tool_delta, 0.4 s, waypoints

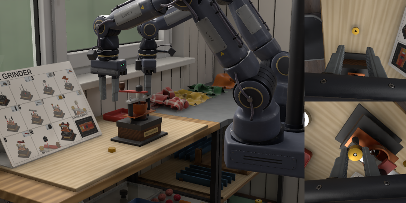R -18 343 1733, -1 100 0, 15 0 -99, 24. L -139 320 1521, 0 100 0, -84 0 55, 36. Base. Camera 520, 0 22 98, 100 0 0

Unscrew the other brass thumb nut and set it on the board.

R502500500499501397476 L500500500 B500500500
